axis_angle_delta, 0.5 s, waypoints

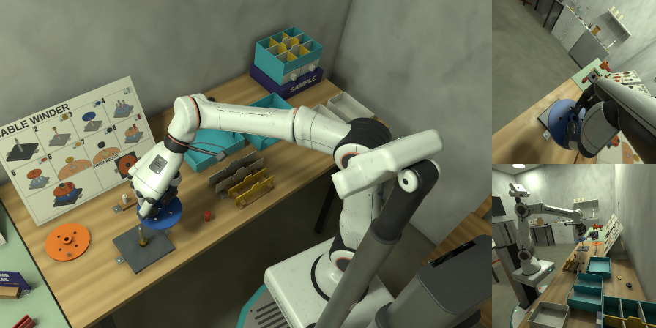R 392 418 919, 7 7 -100, -42 91 4, 8, tips 25 45 154, 26 84 156, 9 64 89, -15 61 79, -31 60 72. Base. Camera -264 582 1913, 54 -35 -77, -47 -88 7

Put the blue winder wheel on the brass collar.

position: -0.7 5.9 -0.8; rotation: -0.55 0.65 0.53 12.0; gripper: 0.0; thumb: 0.1 1.0 -0.4; index: 0.2 -1.1 -0.5; middle: 0.0 0.0 0.0; ring: 0.0 0.0 0.0; little: 0.1 0.0 0.0
base: 0.1 0.0 0.0
